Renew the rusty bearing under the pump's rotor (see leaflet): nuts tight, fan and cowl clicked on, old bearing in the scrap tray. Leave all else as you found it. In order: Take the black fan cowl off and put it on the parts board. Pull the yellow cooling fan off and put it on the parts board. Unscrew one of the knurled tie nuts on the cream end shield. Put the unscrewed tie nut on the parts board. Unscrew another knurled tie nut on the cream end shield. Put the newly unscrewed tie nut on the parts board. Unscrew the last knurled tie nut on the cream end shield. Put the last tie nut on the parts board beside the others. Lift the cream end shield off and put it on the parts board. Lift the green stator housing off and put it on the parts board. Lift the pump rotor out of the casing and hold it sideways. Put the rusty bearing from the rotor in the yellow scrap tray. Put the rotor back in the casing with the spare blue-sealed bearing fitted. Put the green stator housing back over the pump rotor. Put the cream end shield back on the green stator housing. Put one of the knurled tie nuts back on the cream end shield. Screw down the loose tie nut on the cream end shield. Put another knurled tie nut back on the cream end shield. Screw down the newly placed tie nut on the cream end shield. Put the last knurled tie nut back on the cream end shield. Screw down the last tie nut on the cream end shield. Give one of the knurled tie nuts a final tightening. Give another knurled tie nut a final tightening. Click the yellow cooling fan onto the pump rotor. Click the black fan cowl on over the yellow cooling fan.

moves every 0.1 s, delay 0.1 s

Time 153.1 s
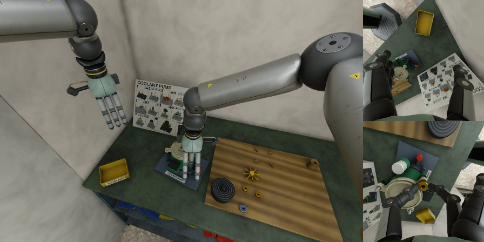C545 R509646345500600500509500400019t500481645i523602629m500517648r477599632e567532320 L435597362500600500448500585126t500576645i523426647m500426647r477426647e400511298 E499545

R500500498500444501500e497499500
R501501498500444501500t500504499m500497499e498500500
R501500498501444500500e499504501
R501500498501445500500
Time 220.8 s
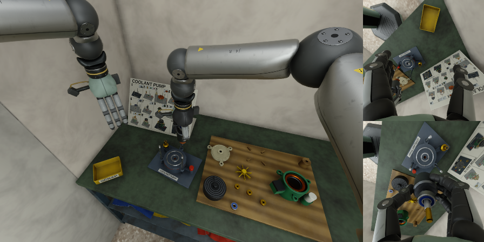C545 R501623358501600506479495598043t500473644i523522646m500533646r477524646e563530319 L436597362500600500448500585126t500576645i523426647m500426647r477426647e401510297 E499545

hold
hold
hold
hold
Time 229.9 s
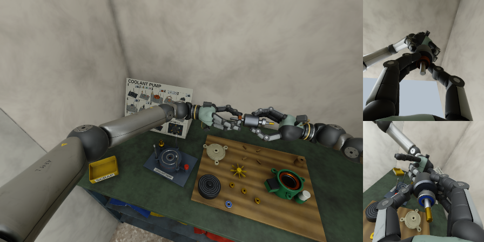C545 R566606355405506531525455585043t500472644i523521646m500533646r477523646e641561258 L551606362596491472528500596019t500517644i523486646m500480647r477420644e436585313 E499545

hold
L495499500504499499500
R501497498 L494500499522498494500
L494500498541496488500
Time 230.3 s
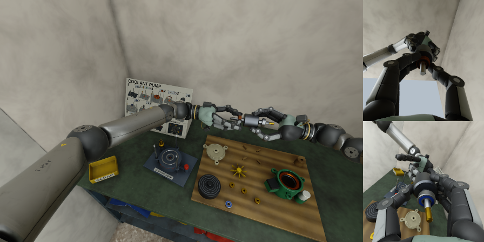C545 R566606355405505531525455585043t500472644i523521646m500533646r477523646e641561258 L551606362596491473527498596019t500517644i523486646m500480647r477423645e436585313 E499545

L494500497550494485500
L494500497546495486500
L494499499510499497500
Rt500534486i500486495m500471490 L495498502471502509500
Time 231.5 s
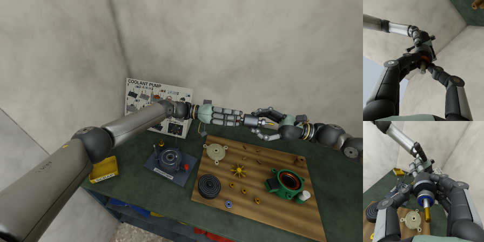C545 R566606355405505531525455586043t500472645i523521646m500532646r477523646e641561258 L550606363596491473527564572019t500517644i523486647m500480647r477423645e439586313 E499545

L493497498548495486500
L493498497549495486500
L493499498531497491500
hold
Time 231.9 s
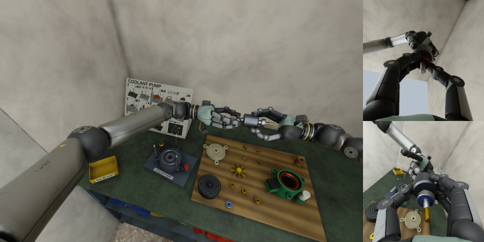C545 R566606355405505531525454585043t500472645i523520645m500532646r477523646e641561258 L550606363596491473528511595019t500517644i523486647m500480647r477423645e436585313 E499545

hold
L495499499523497494500
L494500498545495487500t500468481i500528484m500534483
L493500497552494485500
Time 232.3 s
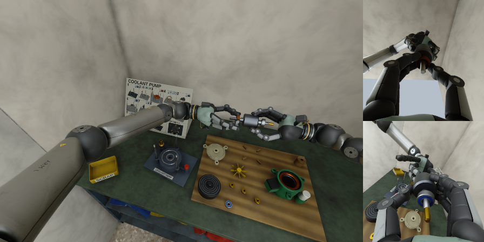C545 R566606355405505531525454585043t500472645i523520645m500532646r477523646e641561258 L550606362596491473526487596019t500517644i523486647m500480647r477423645e435585313 E499545

L493500498545495487500
L494499500510499497500
L495499502471502509500
L495499503452504514500
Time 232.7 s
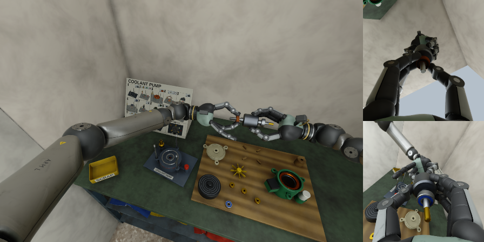C545 R566606356405506531525454585043t500472645i523520645m500532646r477523646e641561258 L549606362596491473516439578019t500517644i523486646m500480647r477423645e434584314 E499545

L495499503449505515500
L495500503447505516500
L495500503448505516500
L495501502448505516500
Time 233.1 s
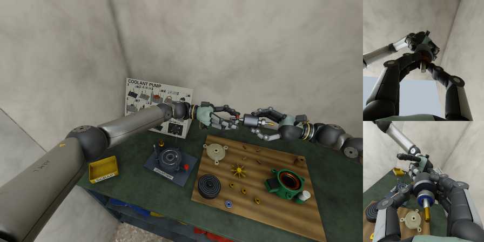C545 R566606355405506531525455586043t500472645i523520645m500532646r477523646e641561258 L549606363596490473528512595019t500517644i523486646m500480647r477423645e436585313 E499545

L495501502455504514500
L494500500490500503500
L493498499529497492500
L493498498548495486500
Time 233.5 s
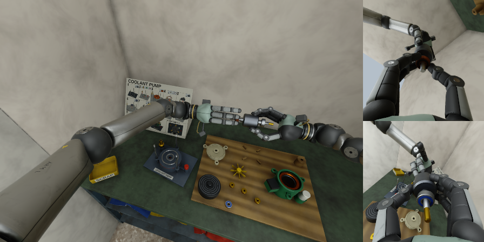C545 R566606355405505531525455586043t500472645i523520645m500532646r477523646e641561258 L549606364596490473527561574019t500517644i523486646m500480647r477423645e438586313 E499545

L493498497552495485500
L493499497553494485500
L493499497553494484500
L493500497554494484500
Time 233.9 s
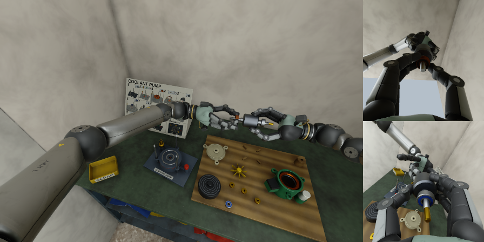C545 R566606355405505531525454585043t500472645i523520645m500532646r477523646e641561258 L548606363596491473526489596019t500517644i523486646m500480647r477423645e434585313 E499545

L494500498546495487500
L494500500510499497500
L495499502472502509500
L495499503453504515500
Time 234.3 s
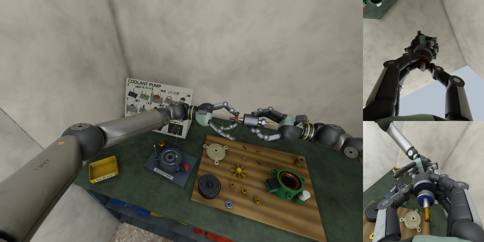C545 R566606355405505531525454585043t500472645i523520645m500532646r477523646e641561258 L548606362596490473516440578019t500517644i523486646m500480647r477423645e434584314 E499545

L494499503448505515500
L494500503447505515500
L495500503447505516500
L495501503448505516500
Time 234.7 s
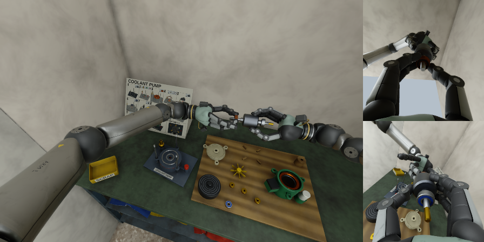C545 R566606355405506531525455586043t500472645i523520645m500532646r477523646e641561258 L548606363596490473528512595019t500517644i523486646m500480647r477423645e435586313 E499545

L495501502455504514500
L494500500490501503500
L494498498529497492500
L493498497548495487500
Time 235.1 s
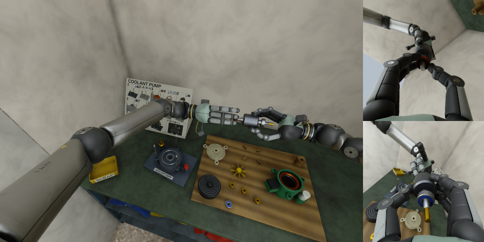C545 R566606355405505531525455586043t500472645i523520645m500532646r477523646e641561258 L548607364596490473527561575019t500517644i523486646m500480647r477423645e438586313 E499545

L493498497552494485500
L493499498553494484500
L493499498553495485500
L494500497553495485500
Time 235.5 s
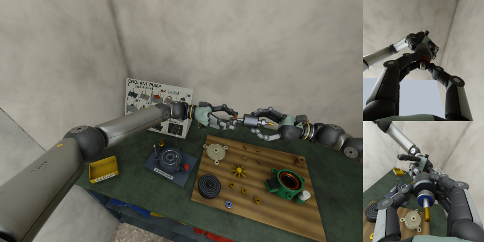C545 R566606355405506531525454585043t500472645i523520645m500532646r477523646e641561258 L547606363596490473526488596019t500517644i523486646m500480647r477423645e434585313 E499545

L494500498545495486500
L494500500509498497500
L494499502471502509500
L494499503453504515500
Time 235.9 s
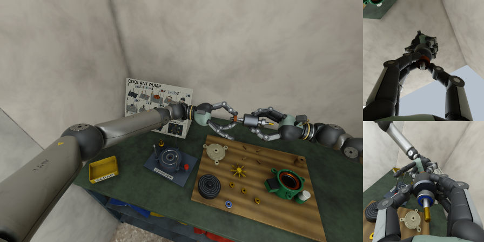C545 R566606355405505531525454585043t500472645i523520645m500532646r477523646e641561258 L547606362596490473516440578019t500517644i523486646m500480647r477423645e433584313 E499545

L494499503449505516500
L495500503447505516500
L495501503447504516500
L495501502447504516500
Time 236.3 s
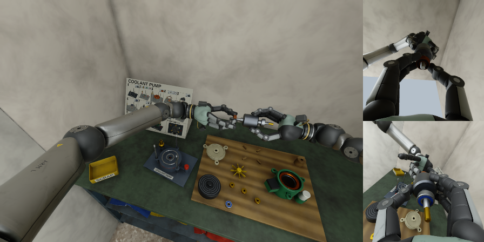C545 R566606355405506531525455586043t500472645i523520645m500532646r477523646e641561258 L547606364596491473528512595019t500517644i523486646m500480647r477423645e434585313 E499545

L495501502455504513500
L494500500490501503500
Ri500488496 L494498499530497492500
L493497498548495486500
